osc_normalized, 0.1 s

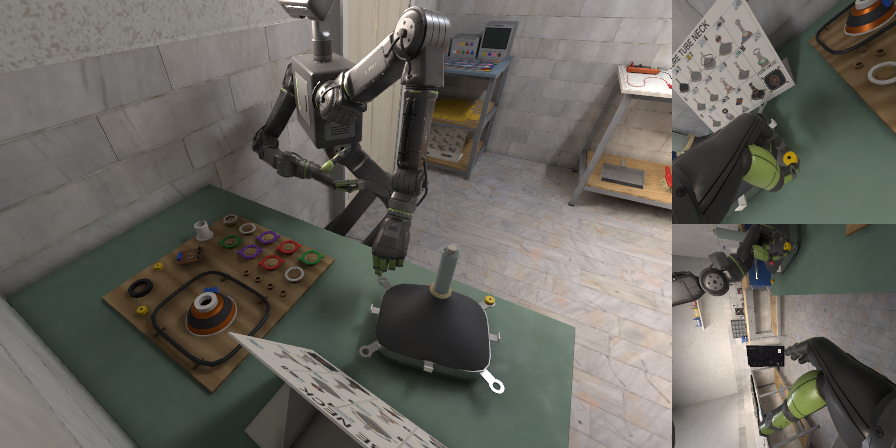R 13 256 173, -94 11 34, -12 80 -59, 96, tips 15 -12 123, 21 106 124, 4 106 125, -13 107 122, -28 104 102. L 72 607 78, 1 -1 -100, -69 -72 0, 8, tips 19 -29 124, 16 -59 126, 6 -45 63, -10 -43 56, -22 -42 51. Base. Camera 339 1090 650, -24 -75 -62, -95 32 -3

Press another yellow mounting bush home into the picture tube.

[0.000, 0.000, 0.000, 0.000, 0.000, 0.000, -1.00, 0.000, 0.000, 0.000, 0.000, 0.000, 0.000, 0.000, 0.000, 0.000, 0.000, 0.000, 0.000, 0.000, 0.000, 0.000, 0.000, 0.000, 0.000, 0.000, 0.000, 0.000, 1.00, 0.000, 0.000, 0.000, 0.000, 0.000, 0.000, 0.000, 0.000, 0.000, 0.000, 0.000, 0.000, 0.000, 0.000, 0.000, 0.000, 0.000, 0.000]
